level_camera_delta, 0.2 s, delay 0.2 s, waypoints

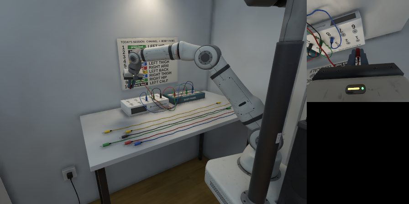R -153 229 1002, -27 84 48, -93 -11 -34, 13. Base. Camera 427, -1 32 95, 100 4 0

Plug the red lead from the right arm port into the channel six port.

R491530512516489496487 B501500500
